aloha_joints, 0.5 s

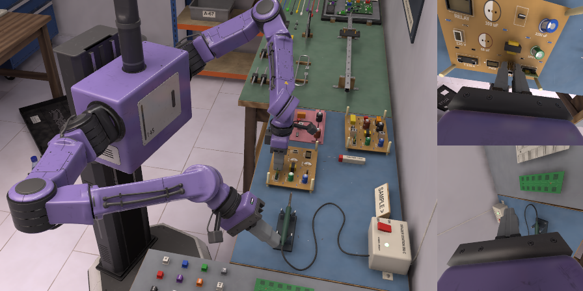R joints 115 70 68 118 52 54 119, 591 -247 954, 74 21 -64, -62 -17 -77, 0. L joints 126 36 48 114 -48 -74 -81, 447 140 836, 1 0 -100, 28 -96 0, 14. Torso joints 638. Base. Camera 834 -920 1748, -39 70 -60, 87 48 -1
[2.200, 0.621, 0.845, 1.985, -0.837, -1.298, -1.412, 0.15, 2.010, 1.226, 1.186, 2.059, 0.903, 0.950, 2.085, 0.00, 0.638, 0.000, 0.000, 0.000]

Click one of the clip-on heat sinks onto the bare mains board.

[2.195, 0.617, 0.840, 1.983, -0.837, -1.293, -1.414, 0.00, 2.011, 1.222, 1.187, 2.054, 0.908, 0.951, 2.082, 0.00, 0.637, 0.000, 0.000, 0.000]
